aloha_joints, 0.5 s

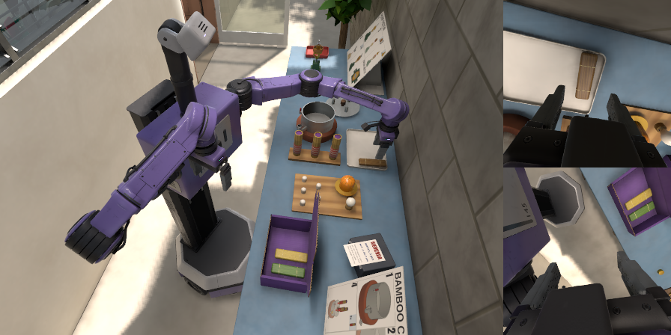R joints 137 55 97 127 12 -136 43, 260 -160 373, 0 0 -100, 100 0 0, 94. L joints 87 54 94 58 -57 -110 64, 600 468 102, -1 0 -100, 42 -91 0, 70. Torso joints 727. Base. Camera 665 -524 1042, -38 52 -77, 84 55 -4
[1.513, 0.936, 1.635, 1.008, -0.988, -1.916, 1.118, 0.75, 2.384, 0.964, 1.701, 2.219, 0.213, -2.379, 0.754, 1.00, 0.727, 0.000, 0.000, 0.000]

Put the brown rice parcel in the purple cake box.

[1.507, 0.936, 1.631, 1.011, -1.003, -1.894, 1.111, 0.75, 2.384, 0.964, 1.700, 2.219, 0.213, -2.379, 0.754, 1.00, 0.727, 0.000, 0.000, 0.000]
